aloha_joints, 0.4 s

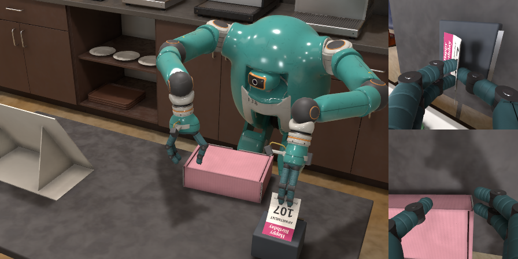R joints 115 34 -74 48 -83 87 -58, 662 -59 138, 4 13 -99, 13 -98 -12, 52, tips 0 -35 146, 12 34 147, -12 34 147. L joints 101 57 -61 68 -110 74 -142, 739 269 151, 48 3 -88, -88 -6 -48, 0, tips 0 13 144, 12 -2 146, -12 -2 146. Torso joints 401. Base. Camera 1756 504 910, -79 -39 -48, -45 89 1
[1.764, 1.002, -1.073, 1.182, -1.924, 1.284, -2.482, 0.00, 0.000, 0.013, 0.144, 0.012, -0.002, 0.146, -0.012, -0.002, 0.146, 2.012, 0.586, -1.294, 0.831, -1.450, 1.523, -1.019, 0.41, 0.000, -0.035, 0.146, 0.012, 0.034, 0.147, -0.012, 0.034, 0.147, 0.401, 0.000, 0.000, 0.000]

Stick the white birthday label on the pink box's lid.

[1.881, 0.950, -1.062, 1.017, -1.887, 1.353, -2.590, 0.00, 0.000, 0.006, 0.142, 0.012, 0.004, 0.143, -0.012, 0.002, 0.144, 2.012, 0.586, -1.294, 0.830, -1.450, 1.523, -1.019, 0.42, 0.000, -0.036, 0.146, 0.012, 0.034, 0.147, -0.012, 0.034, 0.147, 0.401, 0.000, 0.000, 0.000]
